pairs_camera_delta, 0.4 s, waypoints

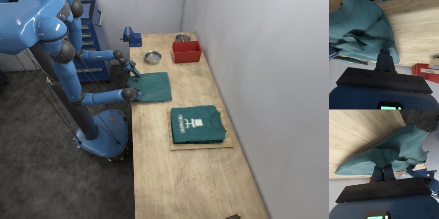R -182 -112 1396, 26 -6 97, -91 -35 22, 8. L -212 -283 1512, 64 59 49, 29 -77 56, 2. Base. Camera 1991, 3 -58 -81

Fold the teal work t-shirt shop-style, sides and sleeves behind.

R: position x=+0 y=-1 z=-4 rotation rx=+0.0 ry=+0.9 rz=+1.2 grip=-1 | L: position x=+1 y=-3 z=-2 rotation rx=-0.2 ry=-0.2 rz=-1.1 grip=-2 | base forward=+0 left=+0 turn_left=+0.0
